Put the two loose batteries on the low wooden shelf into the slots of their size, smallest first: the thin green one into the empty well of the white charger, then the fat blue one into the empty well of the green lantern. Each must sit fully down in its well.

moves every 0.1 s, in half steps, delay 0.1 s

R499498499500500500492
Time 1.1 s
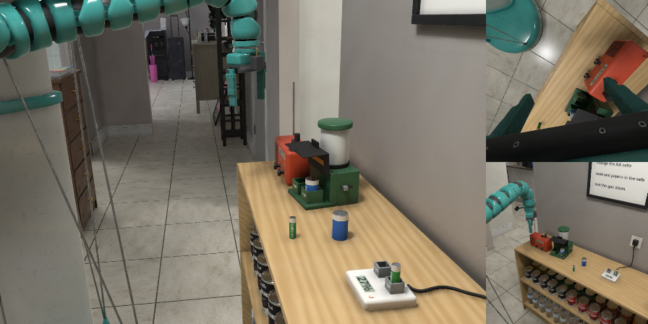C517 R502554557500600500562500578110e450486539

R504498493500496497500
R515496484500490492475
R526494472501482484500
R536490462501474482460
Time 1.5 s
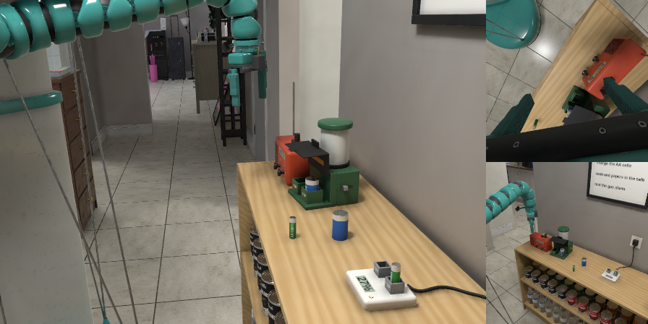C517 R505554554505600501556496583089e449487538

R540488455500468480479
R540490452498464482481
R537492452497464483500
R536494451494464486487
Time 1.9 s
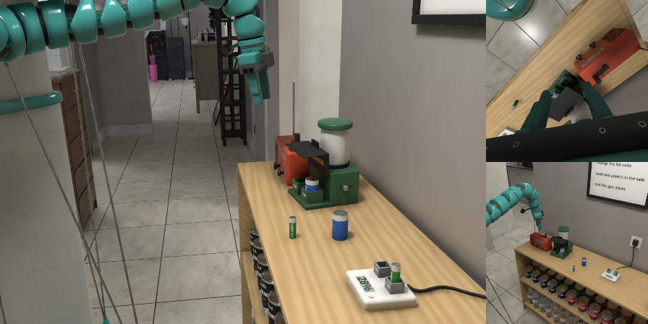C517 R514552544518598503533491594051e448490532

R533496454493464490500
R529498453491464492500
R526500453489462495500
R522502454489462497500
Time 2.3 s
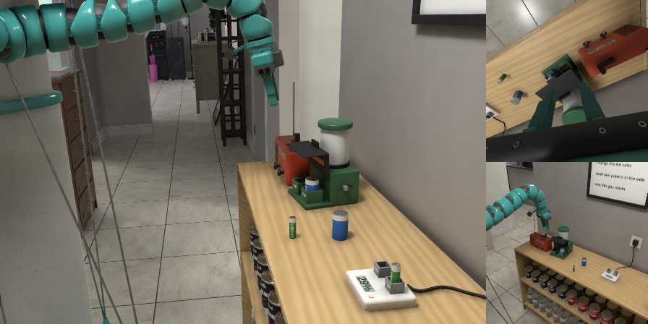C517 R520551534523597502506496600037e451492526

R517504456486464500500
R516506454484466502500
R513506457483466503500
R509508459483466506500e520498488
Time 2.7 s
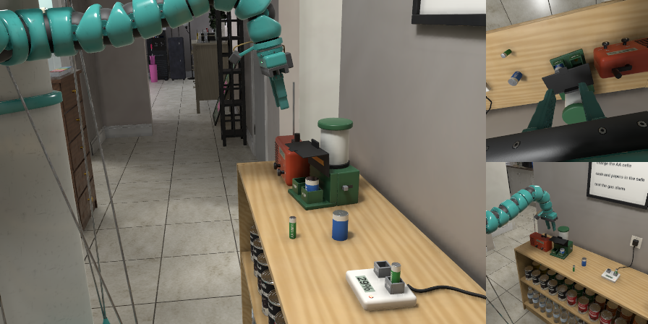C517 R524553525521598497480507598037e456494522

R505508460482468508500e520496491
R503508462480468509500e520502494
R505508463479468508500
R503508462478470509500
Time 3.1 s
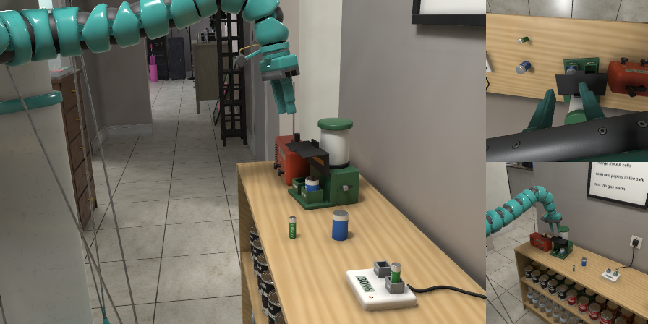C517 R525555516517598488456518588037e460495520

R501508465478470509500
R499512466479470510500e517532494
R498512465479470510500
R498514465476472510500
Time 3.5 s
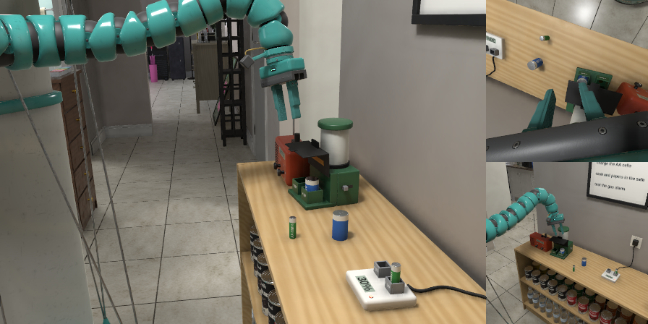C517 R526557509514596476437527572037e463501519

R496512466476472510500
R496512469476472510500
R496510469476472510500
R495510473476472510500
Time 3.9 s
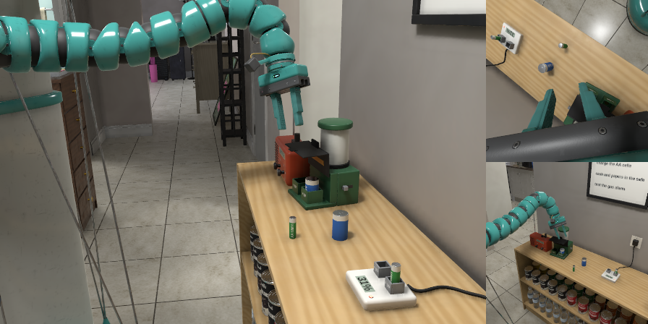C517 R526560502512592462421532552037e463506520

R495510470476474510500
R495510470476474510500
R494510472475472512500
R494512475475472512500
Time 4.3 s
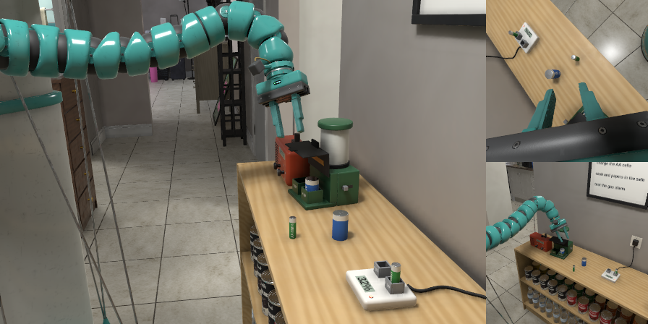C517 R525563496514585449410532529037e462513522

R494510475476474510500
R494510475476474510500
R492512473476472510500e479544502
R492512476476472510500
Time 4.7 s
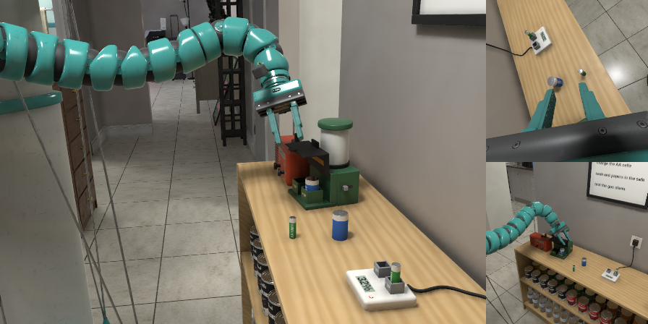C517 R524566490518577438404527505037e458522522

R492510476476474510500
R491512478475474512500
R491510478476474510500
R491512478476472510500
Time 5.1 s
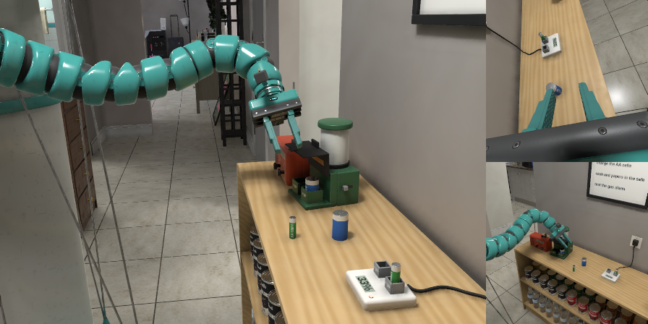C517 R523568486525567430403518482037e453533520

R494512478476472510500
R492514479476474510500
R494512483480478509500
R494510486483480509500
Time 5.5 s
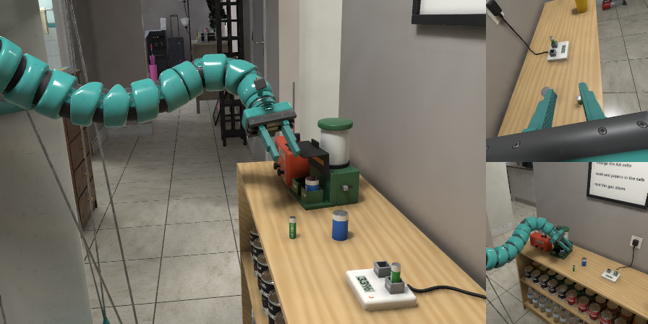C517 R522571481534558426408506462037e448544514

R494506489489486506500
R497504492492490503500
R498500496
R497500500497498500500
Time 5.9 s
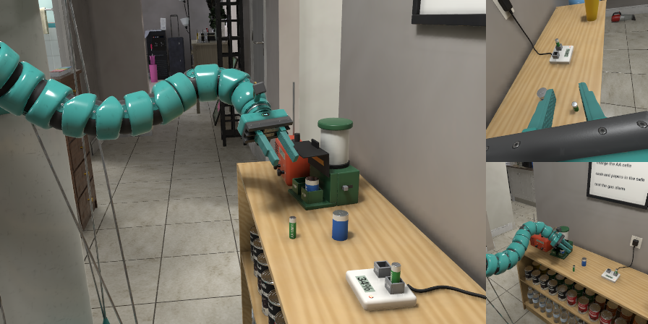C517 R521572479538554425411500455037e446549510

hold
hold
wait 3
R497498500
hold
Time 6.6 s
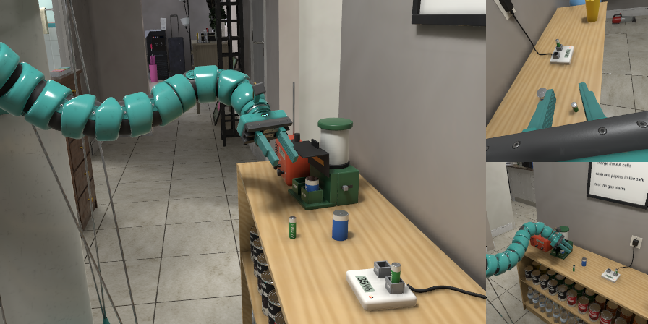C517 R521572480539554425411500454037e445549510

hold
hold
R499504501
R499514501e499514501
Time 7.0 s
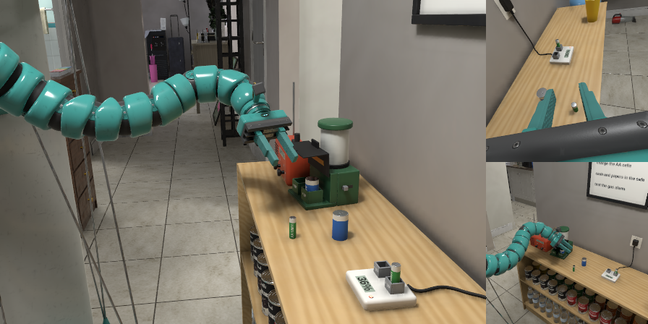C517 R521572480539554425411500454037e445549510

R497530500e500532500
R497544500e500546500
R500552500e500552500
R500556500e500554500
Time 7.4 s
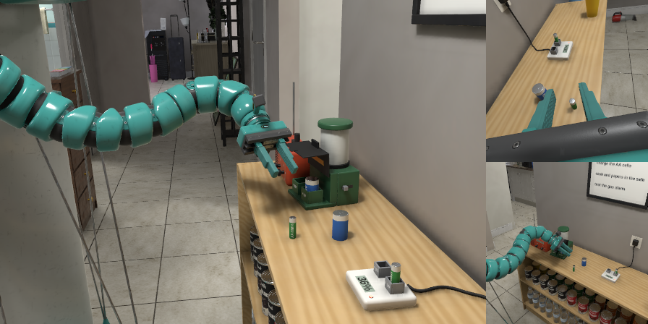C517 R521582479538554425411500454037e445558510

R499552501e501552501
R497542503e499542501
R497540500e500540500
R497540500e500542500
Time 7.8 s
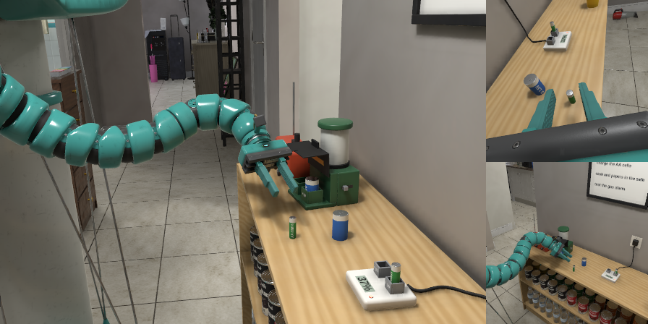C517 R521592479538554425411500454037e445567510

R499534501e501540501
R500518500e503528500
hold
hold
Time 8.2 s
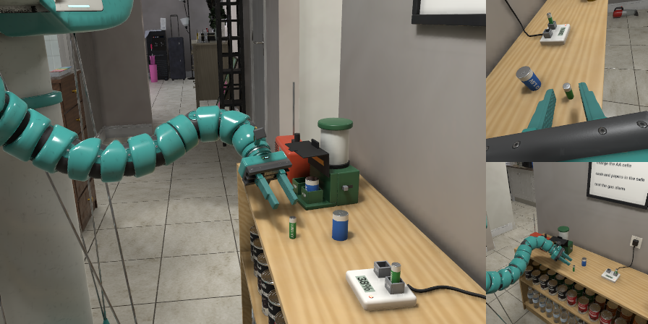C517 R521597479539554425411500454037e446573510

hold
hold
hold
R504512490500496500500
R512526478497490500500
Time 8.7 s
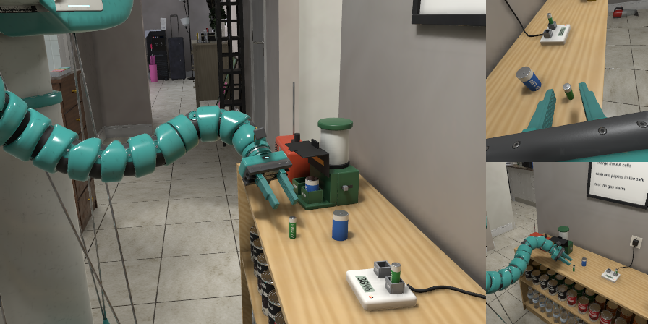C517 R521597479539554425411500454037e445574509

R515534470496488499500
R515534470497488497500
R514526477497490497500
R510518484499492499500
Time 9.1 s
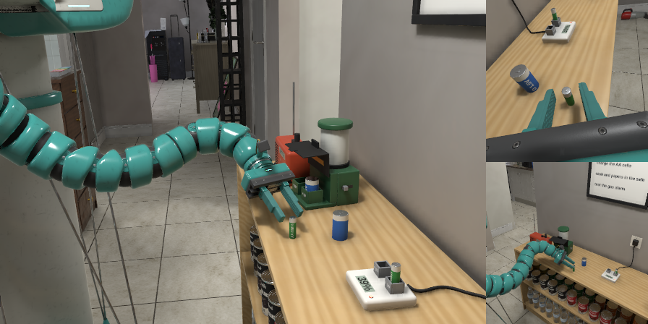C517 R525604473545552427415500447037e444580502

R504510493
R500502497
hold
R499498501499500499462
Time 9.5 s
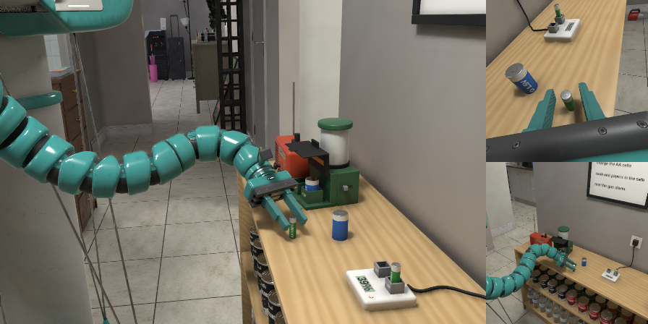C517 R526606472547551428417500445037e444581500

hold
R499498501500500500500
hold
hold
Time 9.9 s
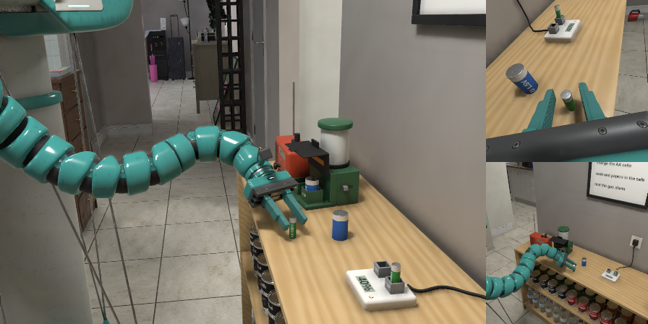C517 R526605472547551428417500445037e444581500

hold
hold
hold
hold
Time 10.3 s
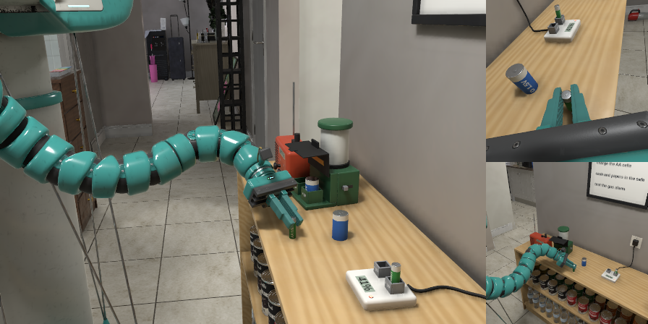C517 R526605472547551428417500445013e444581500

hold
R511484486500494500500
R525468468500488500500
R541450448500480500500
R552442436501474499500
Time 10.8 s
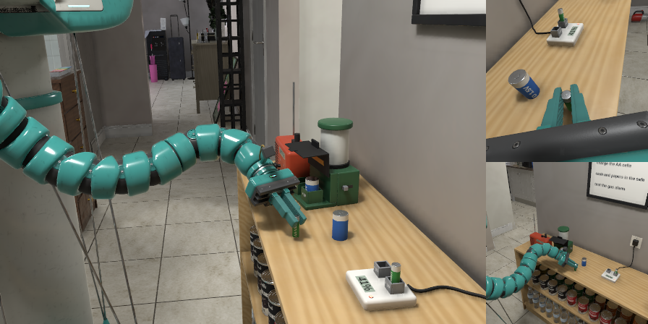C517 R529601468551551431420499440013e446579492

R560450425501472499500
R567464418499472499500
R570478415500470497500
R567492415501470499500
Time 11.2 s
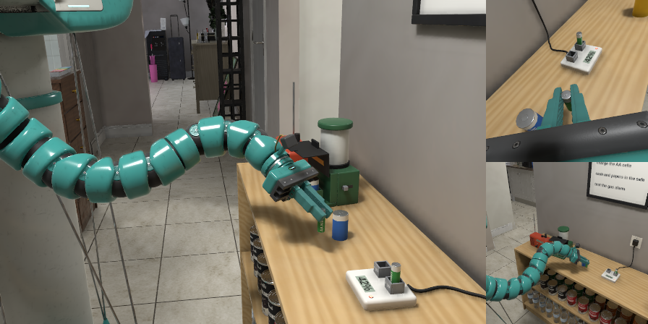C517 R543592451563551442432499426013e451574475

R564498415501470499500
R563496422500472497500
R553496432500476497500
R543498447500480497500
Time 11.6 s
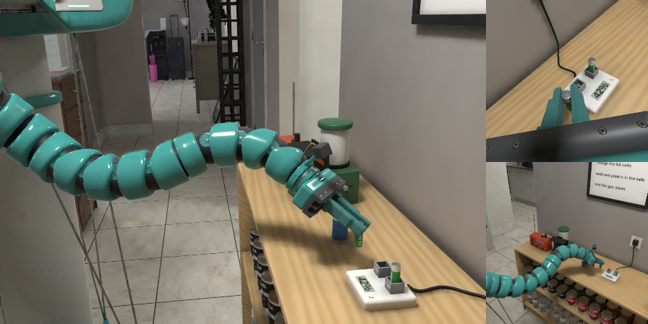C517 R557592434573552456448500415013e456570463

R527504465500486497500
R515510481499492499500
R505508491
hold
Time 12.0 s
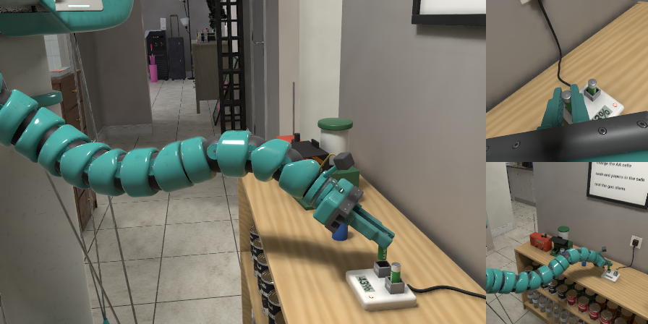C517 R562594427577551462455500410013e458569460

hold
hold
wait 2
R499500501
hold
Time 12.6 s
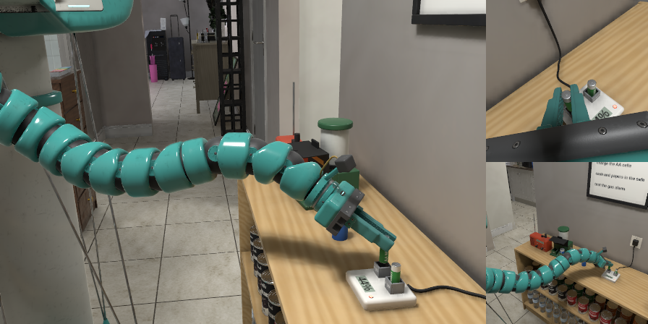C517 R562594426577551462455500410013e458569460

R499502501
R499506501
R499510501
R499510501
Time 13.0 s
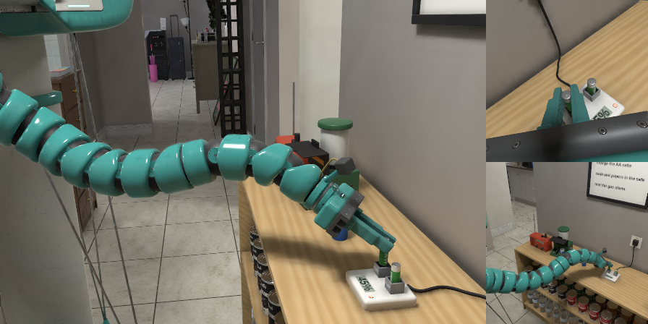C517 R562596426577551462455500410013e458570460

R500510503
R500510503
R499510501e502498507
R497510500
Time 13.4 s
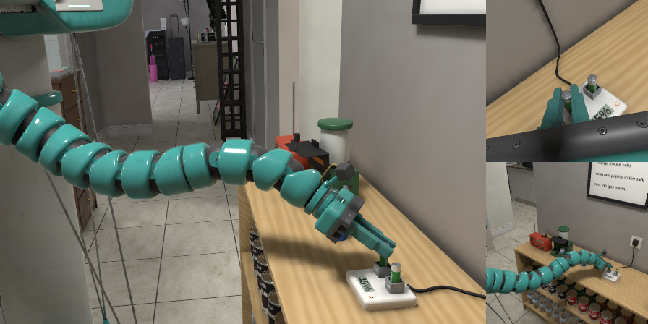C517 R562598427577551462456500410013e458570461

R497510500
R497512500
R499510501
R499504501
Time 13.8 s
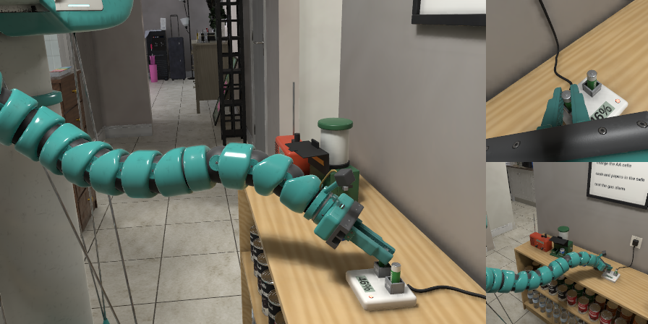C517 R562600427577551462455500410013e458571461

R499498501
hold
hold
hold
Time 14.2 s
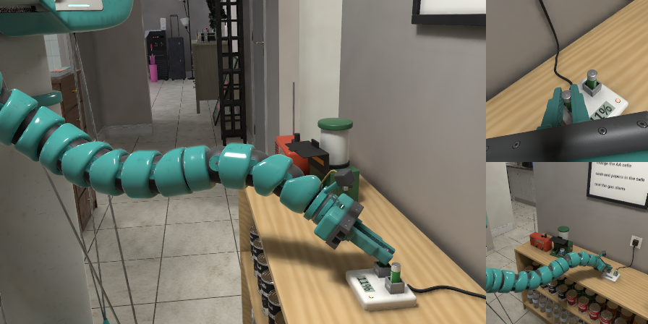C517 R562600427577551462455500410013e458571461

hold
hold
R500498500500500500515
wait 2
R499498501
hold
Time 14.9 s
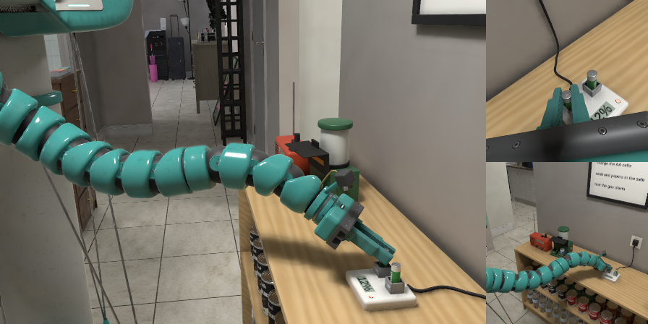C517 R562600426577551462455500410028e458571461

hold
R494492503
R480480509
R464466518
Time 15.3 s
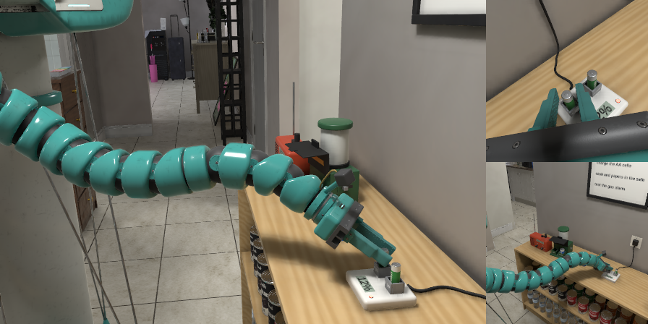C517 R562599427577551462455500410028e456572460

R451454531500498500500e455502469
R447450547501496499509e454496467
R455464573498492496500
R466482594497486494517
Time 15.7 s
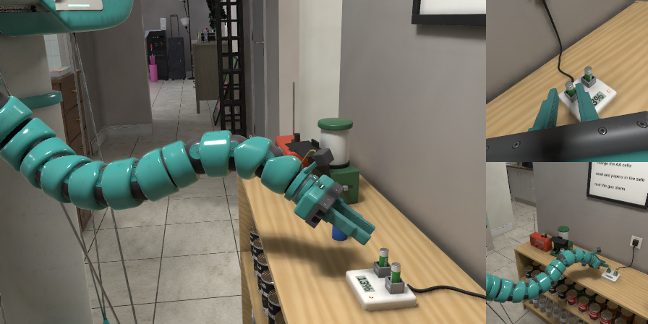C517 R551590434578550463457500410028e446573454

R477490605498484493500
R480496605500484494508
R480496605498484493500
R483498597497484494504
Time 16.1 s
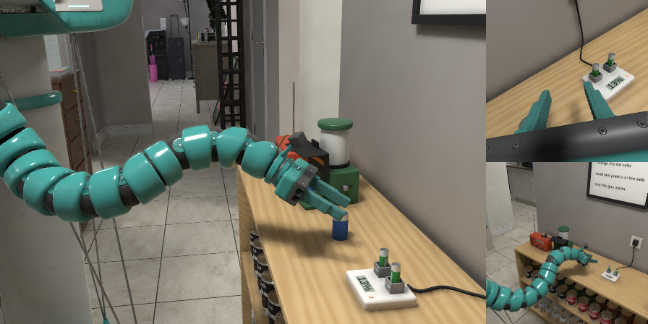C517 R546588456584546471467500406052e442576457

R485498582497486494500
R487498565498490496500e492518528
R491498547500494497500
R494498533500494497500
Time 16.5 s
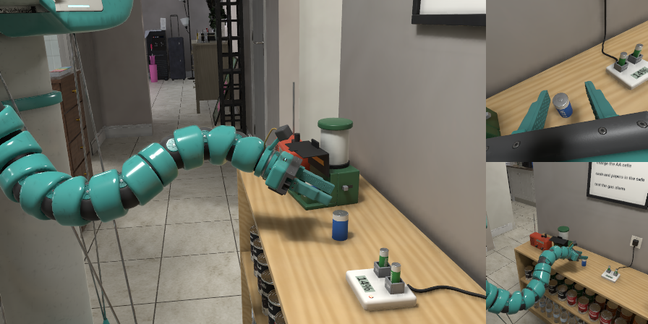C517 R543588471588542477475500403056e440579463

R496498516
R497498506500500500503
R500498503
R500498503
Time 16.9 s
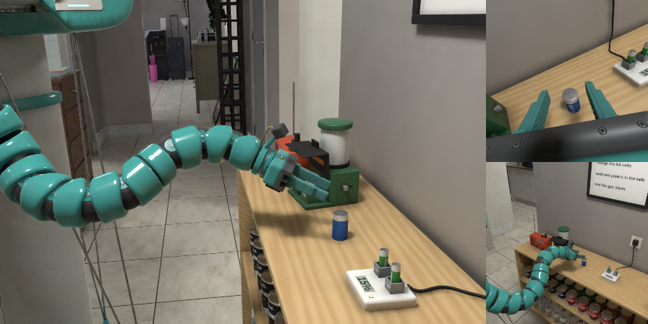C517 R543588474588541478476500403056e440580463

hold
hold
R507514498
R517530497
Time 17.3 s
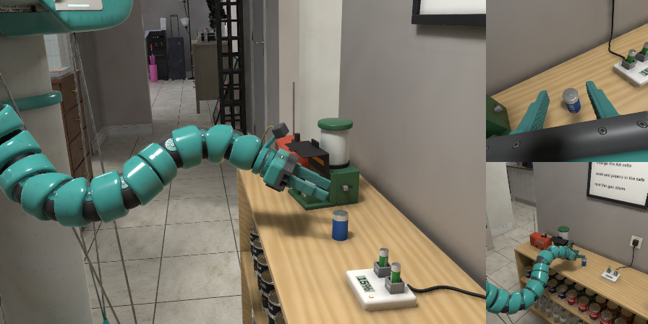C517 R543589474588542478476500403059e440580464

R524540498
R525546497
R524546495
R521542495
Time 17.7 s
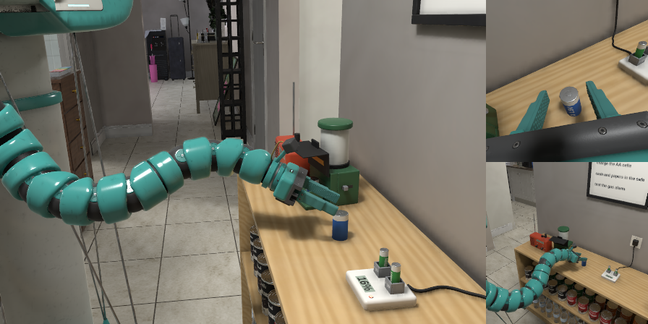C517 R549598473588542478476500403059e442584467

R514532500
R508524500
hold
hold
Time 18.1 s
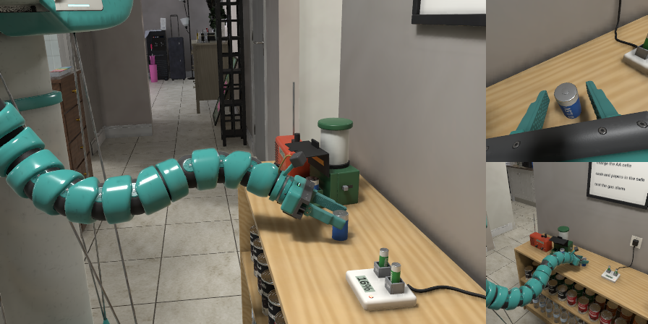C517 R552603472588542478476500403059e443586469

R499498501
R500500500500498500460
R499500501500498500460
R499498501500500500460
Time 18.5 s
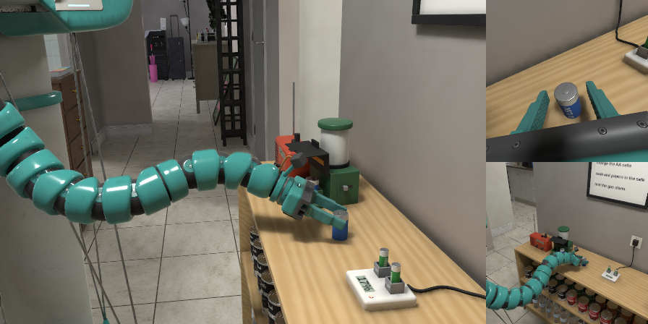C517 R552603472589542479477500403047e442586469

R499498501500500500460
R499498501500500500490
R499498501500500500490
R499498501501500499490
hold
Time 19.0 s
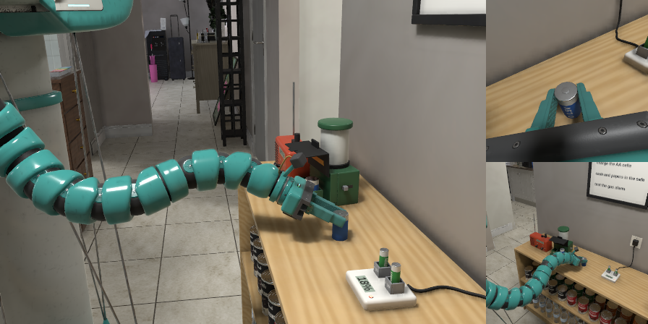C517 R552603472588542479477500403031e442586469

R499498501499500499500
hold
hold
hold
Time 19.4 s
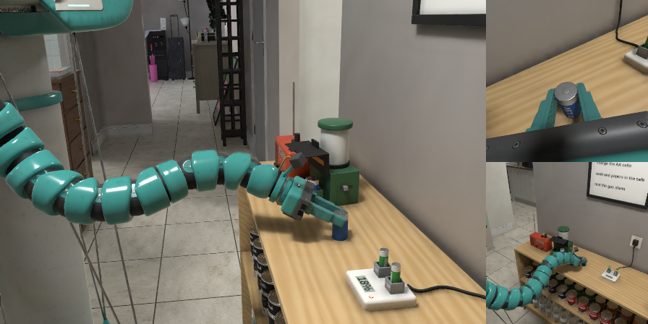C517 R552603473589541479477500403031e442586469

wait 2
R500498500
hold
R501496501
hold
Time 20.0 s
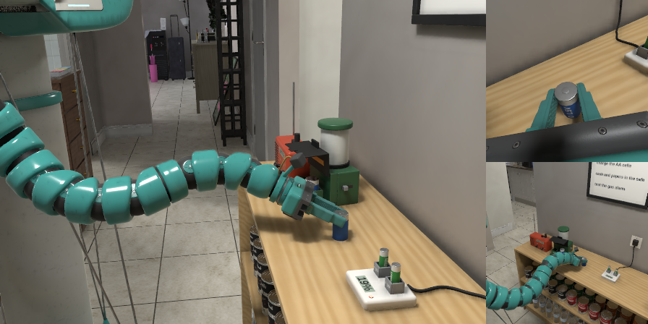C517 R552603472589541479477500403031e443586469

hold
hold
R480486506500498500500
R461472512500494500500
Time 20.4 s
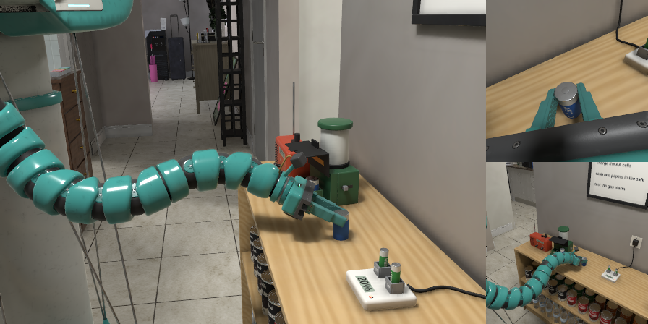C517 R552603473589541479477500403031e442586468

R442458520500488500500
R431450531500484500500
R432454554501480501500
R444462576501478501500
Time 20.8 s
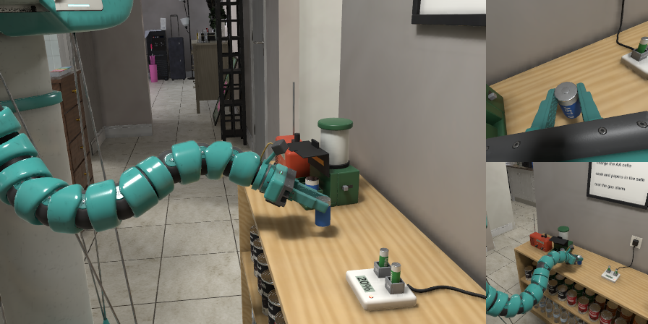C517 R538594478590541487486500401031e434583459

R463474594500480500500
R480486605500480500500
R490492612500480500500
R493494612500482500500
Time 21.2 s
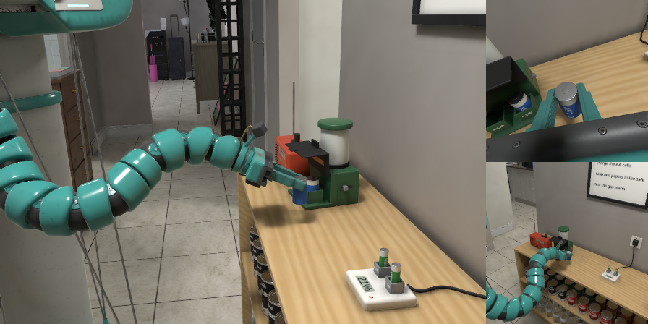C517 R532590498591542501501500400031e434582465

R493494612500482500500
R494496610500482500500
R497498605500484500500
R504502595500486500500
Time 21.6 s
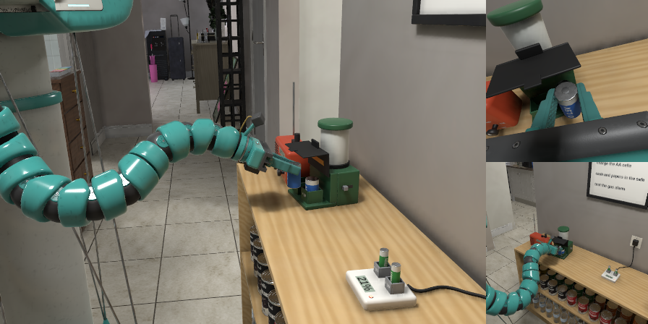C517 R531589521590542512514500401031e437582479

R517504572
R531506546500496500500
R530504523
R523504508
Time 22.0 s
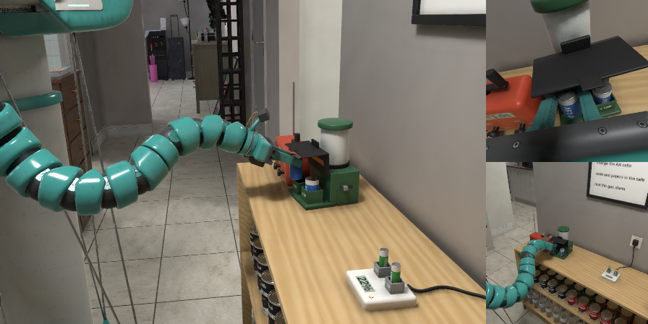C517 R536590535589542518520500402031e440581489

R511504500500502500500
hold
hold
hold
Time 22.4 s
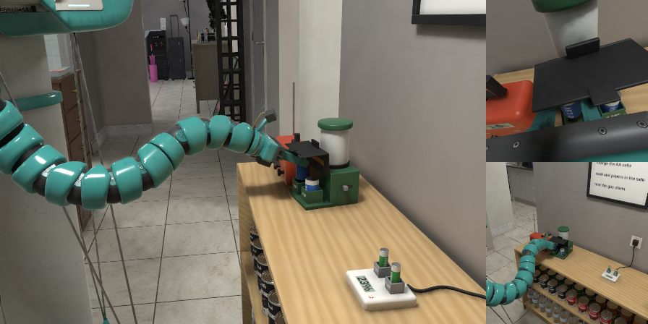C517 R539591536589542517519500402031e441581491

hold
hold
hold
hold
hold
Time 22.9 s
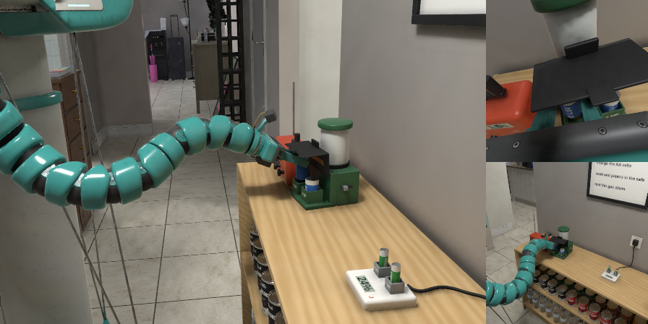C517 R539591535589542517519500402031e441581490

R499500499
R500500497
R500504497
R499506499
R497510500
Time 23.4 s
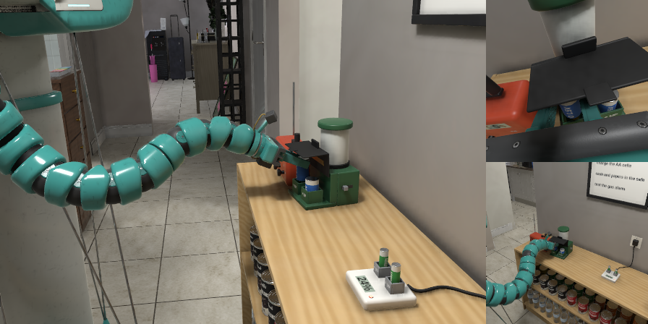C517 R539592535589542517519500402031e440582490

R499510501
R499510501
R499510501
R497512500
